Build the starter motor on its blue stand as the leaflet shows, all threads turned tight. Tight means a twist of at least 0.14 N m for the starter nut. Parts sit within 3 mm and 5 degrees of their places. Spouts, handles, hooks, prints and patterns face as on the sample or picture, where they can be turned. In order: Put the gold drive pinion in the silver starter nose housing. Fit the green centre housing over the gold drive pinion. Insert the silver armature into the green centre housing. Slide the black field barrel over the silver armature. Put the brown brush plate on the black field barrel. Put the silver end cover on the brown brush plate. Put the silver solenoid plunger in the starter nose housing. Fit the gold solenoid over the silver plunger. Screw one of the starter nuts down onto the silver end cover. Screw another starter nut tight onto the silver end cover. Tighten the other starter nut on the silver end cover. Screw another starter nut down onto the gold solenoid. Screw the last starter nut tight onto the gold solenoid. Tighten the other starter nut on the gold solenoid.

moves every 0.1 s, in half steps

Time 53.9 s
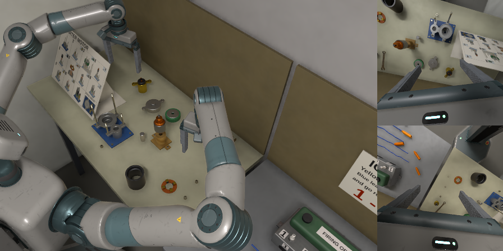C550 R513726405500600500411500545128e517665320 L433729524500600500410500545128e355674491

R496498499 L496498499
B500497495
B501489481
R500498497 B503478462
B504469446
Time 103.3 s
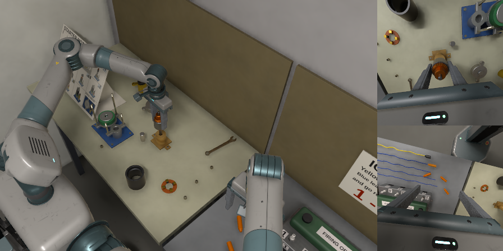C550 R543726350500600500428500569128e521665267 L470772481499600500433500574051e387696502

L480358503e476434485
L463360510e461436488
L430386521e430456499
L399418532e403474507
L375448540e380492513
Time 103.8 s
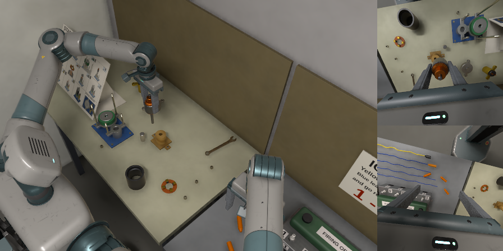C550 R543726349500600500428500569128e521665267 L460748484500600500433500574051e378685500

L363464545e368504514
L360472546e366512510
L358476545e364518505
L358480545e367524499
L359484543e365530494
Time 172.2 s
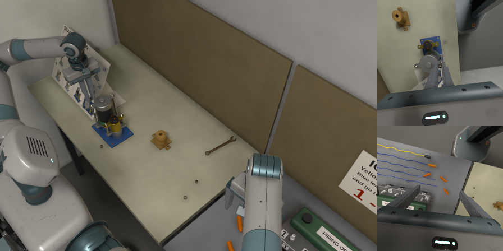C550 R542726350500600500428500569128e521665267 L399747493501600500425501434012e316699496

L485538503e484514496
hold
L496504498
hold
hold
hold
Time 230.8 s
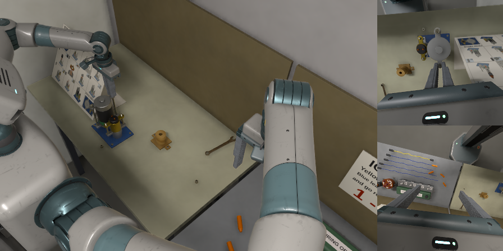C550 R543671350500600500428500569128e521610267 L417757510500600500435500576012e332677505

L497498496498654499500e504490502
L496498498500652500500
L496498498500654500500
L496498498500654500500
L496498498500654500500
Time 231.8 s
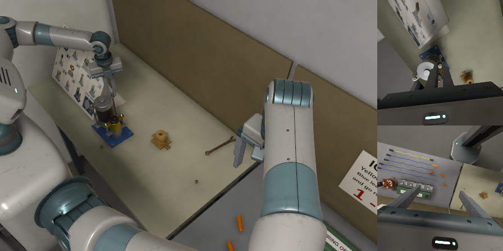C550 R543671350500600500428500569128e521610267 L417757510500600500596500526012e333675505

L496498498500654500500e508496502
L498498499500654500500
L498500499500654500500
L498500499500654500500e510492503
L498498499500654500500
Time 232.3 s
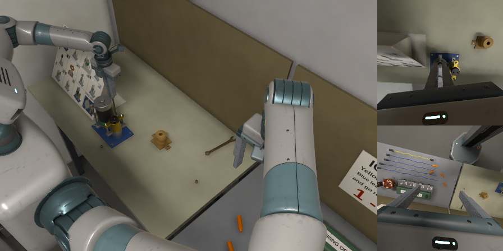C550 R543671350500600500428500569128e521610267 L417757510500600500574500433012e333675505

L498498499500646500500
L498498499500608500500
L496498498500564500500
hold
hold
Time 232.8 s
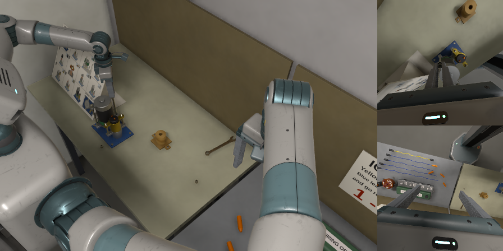C550 R543671350500600500428500569128e521610267 L417757510500600500517500401012e333674505

hold
hold
L498498499500456500510
L498498499500412500508
L498498499500372500500e506504501
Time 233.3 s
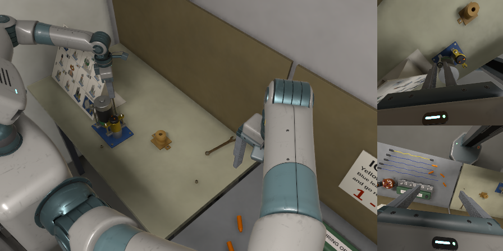C550 R543671350500600500428500569128e521610267 L416757510500600500531500405020e333674505

L498498499500356500500
L499498497500350500500
L499500497500348500500e506504501
L499500497500346500500
L498498499500346500500
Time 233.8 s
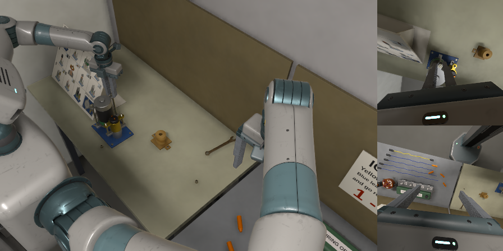C550 R543671350500600500428500569128e521610267 L416757510499600500592500461020e333675505

L498498499500346500500e506502501
L498498499502346501500
L498498499502346501500
L499498497502346501500
L499498497500346500500e500506500
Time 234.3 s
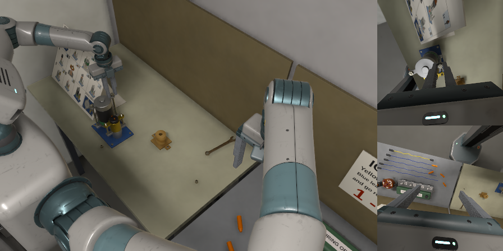C550 R543671350500600500428500569128e521610267 L417757510500600500576500565020e333676505

L499498497500346500500
L498498499500346500500
L498498499500346500500e500504500
L498498499500346500500
L498500499500346500500
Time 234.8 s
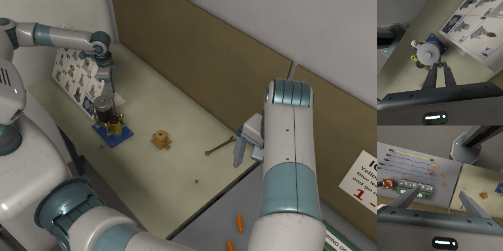C550 R543671350500600500428500569128e521610267 L417757510500600500485500599020e332677505

L498500499500346500500e506502501
L498498499500346500500
L498498499502346501500
L499498497500346500500
L499498497500346500500
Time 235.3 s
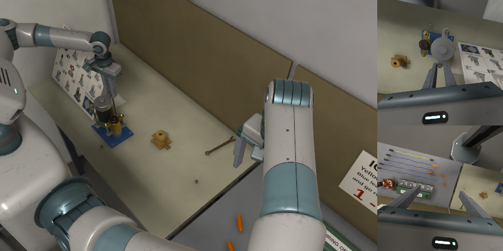C550 R543671350500600500428500569128e521610267 L416757510500600500408500540020e332678505

L499498497500346500500e506504501
L496498498502346501500
L498498499502354501500
L498498499502390501500
hold
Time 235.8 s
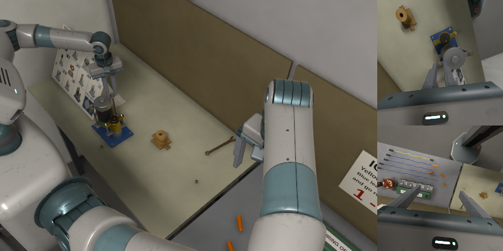C550 R543671350500600500428500569128e521610267 L416757510499600500415499448020e333679504

hold
L498498499501490498500
hold
hold
hold
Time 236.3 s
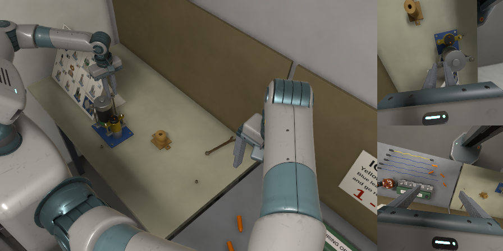C550 R543671350500600500428500569128e521610267 L416757510500600500422500438020e332679504

L499498497500544500480
L499498497500590500500e504492502
L499500497499628502500
L499500497499646502500
L499500497499652502500
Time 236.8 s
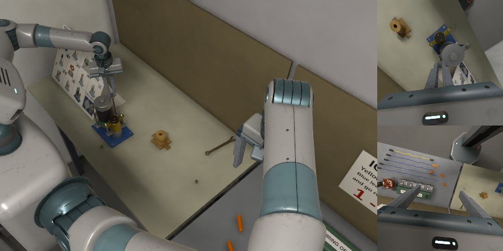C550 R543671350500600500428500569128e521610267 L417757510500600501401500485012e332678505

L499498497500654500500
L498498499499654502500e504494502
L496498498499654502500
L496500498499654502500
L497500496499654502500
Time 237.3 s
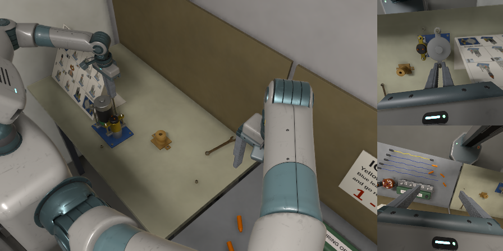C550 R543671350500600500428500569128e521609267 L417757510500600500435500576012e332677505

L497500496499654502500e505492503
L496500498499654502500
L496500498499654502500
L496500498499654502500
L496500498499654502500e504494502
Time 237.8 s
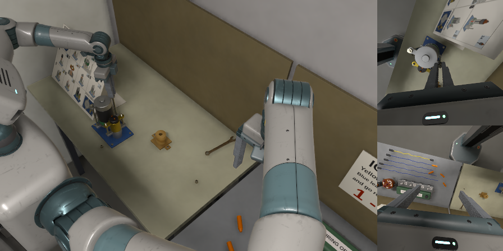C550 R543671350500600500428500569128e521610267 L417757510500600500529500596012e332676505

L496498498499654502500
L496498498499654502500
L496498498499654502500
L496500498500654500500e508494502
L496500498500654500500
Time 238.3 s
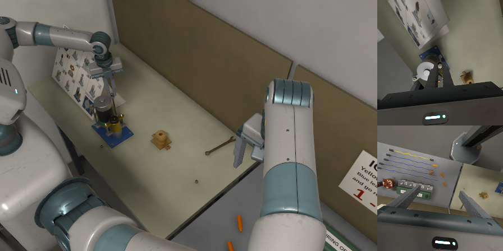C550 R543671350500600500428500569128e521610267 L417757510500600500596500526012e333676505

L498500499500654500500
L498500499500654500500
L498500499500654500500e508496502
L498500499499654502500
L498500499499654502500
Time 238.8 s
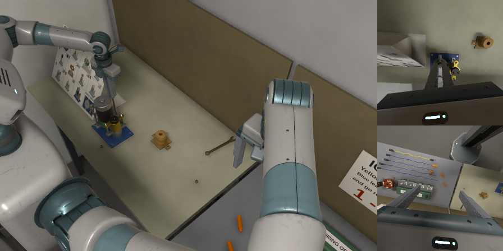C550 R543671350500600500428500569128e521610267 L417757510500600500574500433012e333675505

L498498499499648502500
L498498499500610500500
L498498499500566500500
hold
hold
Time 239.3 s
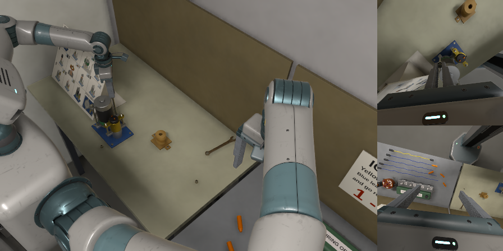C550 R543671350500600500428500569128e521610267 L416757510500600500516500401012e333675505

hold
hold
L498498499500456500510e508494502
L498498499500410500508
L498498499500372500500
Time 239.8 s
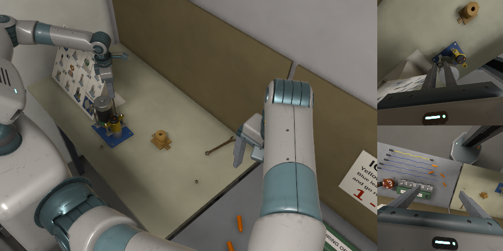C550 R543671350500600500428500569128e521609267 L417757510500600500530500405022e333674505

L497500496500356500500
L497500496500350500500
L498498499500346500500e502500501
L498498499502346501500
L498498499502346501500
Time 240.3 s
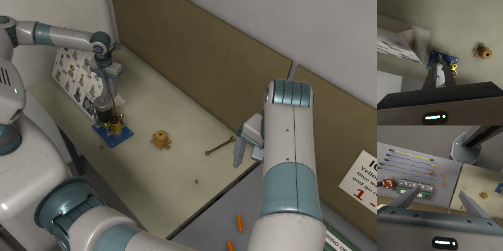C550 R543671350500600500428500569128e521610267 L416757510500600500596500471020e333675505

L499498497502346501500
L499498497501346498500
L498498499501346498500e504504500
L498498499500346500500
L498498499500346500500
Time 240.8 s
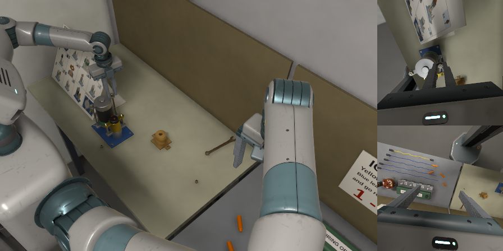C550 R543671350500600500428500569128e521610267 L416757510500600500576500565020e333676505

L499500497500346500500
L499500497500346500500
L498498499500346500500e506502501
L498498499500346500500
L498498499500346500500
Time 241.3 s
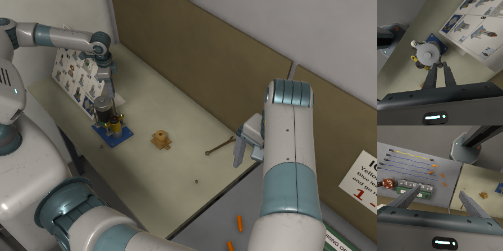C550 R543671350500600500428500569128e521610267 L417757510500600500486500599020e333677505

L498498499500346500500
L498498499500346500500
L498498499500346500500e506504501
L498498499502346501500
L499498497502346501500
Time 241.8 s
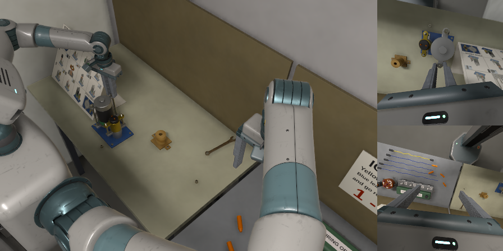C550 R543671350500600500428500569128e521610267 L416757510500600500409500541020e332678505

L499498497500346500500
L499498497501346498500e504504500
L496500498501354498500
L498498499500390500500
L498498499500434500500
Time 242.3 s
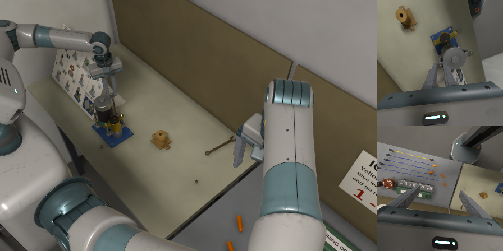C550 R543671350500600500428500569128e521610267 L416757510500600500414500449020e332679504

L498498499
hold
hold
hold
L498498499500546500480
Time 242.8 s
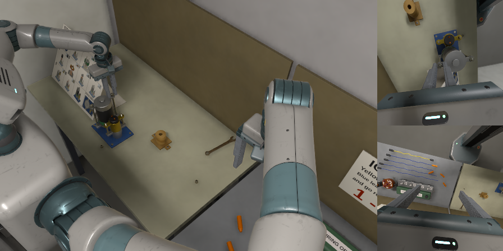C550 R543671350500600500428500569128e521610267 L416757510500600500422500438020e332679504

L498498499500590500500
L499498497500628500500
L499498497500644500500e504494502
L499498497500650500500
L499498497500654500500
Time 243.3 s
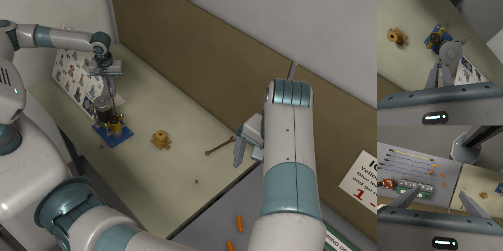C550 R543671350500600500428500569128e521610267 L417757510500600500400500506012e332678505

L497498496500654500500
L497498496498654499500e504490502
L497498496498654499500
L497498496500654500500
L497498496499654502500
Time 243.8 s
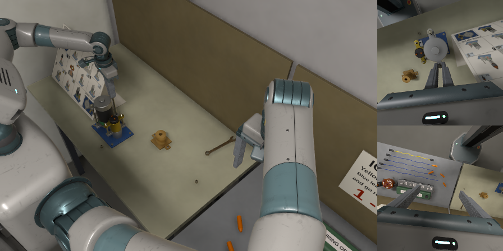C550 R543671350500600500428500569128e521610267 L417757510500600500451500587012e332677505

L496498498499654502500
L496498498499654502500e510492503
L496498498499654502500
L496498498499654502500
L496498498499654502500
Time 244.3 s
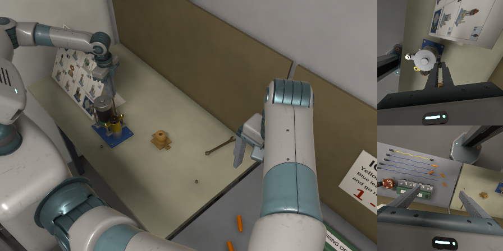C550 R543671350500600500428500569128e521610267 L417757510500600500548500588012e333676505

L496498498499654502500
L496498498499654502500e510494503
L496498498500654500500
L496498498500654500500
L496498498500654500500
